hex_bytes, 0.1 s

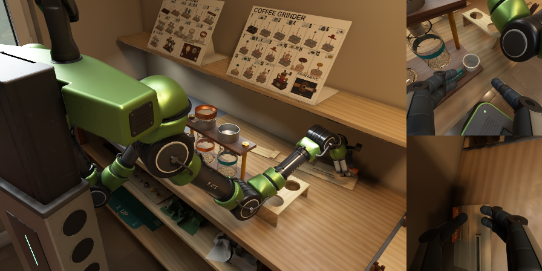R 555 725 950, 54 84 -5, -50 28 -82, 23, tips 0 -21 145, 12 19 146, -12 19 146. L -6 680 877, 71 71 -1, -2 1 -100, 62, tips 0 40 146, 12 -39 146, -12 -39 146. Base. Camera 1623, 0 52 85, 100 0 0

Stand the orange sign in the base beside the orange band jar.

7C979B80F7EB82783BCEA800800800800800800800800800800800800800800800811800800800800800800800800800800800800
